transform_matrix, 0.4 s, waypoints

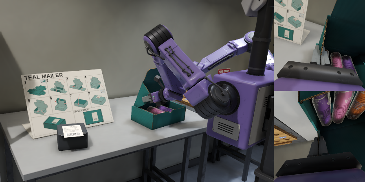R 549 -109 956, 70 -3 -72, 8 100 3, 6. L 549 111 943, 91 7 -40, 9 -100 3, 6. Base. Camera -429 1008 1347, 73 -63 -26, -64 -77 5
right matrix: -0.714 0.076 0.696 0.549 0.074 0.997 -0.034 -0.109 -0.696 0.027 -0.717 0.956; gripper: 0.006
left matrix: 0.396 0.087 0.914 0.549 0.065 -0.996 0.067 0.111 0.916 0.033 -0.400 0.943; gripper: 0.006
base: 0.000 0.000 0.000

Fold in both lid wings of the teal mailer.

right matrix: -0.542 0.069 0.838 0.532 0.073 0.997 -0.034 -0.109 -0.837 0.042 -0.545 0.933; gripper: 0.024
left matrix: 0.171 0.078 0.982 0.537 0.069 -0.995 0.067 0.109 0.983 0.057 -0.175 0.922; gripper: 0.000
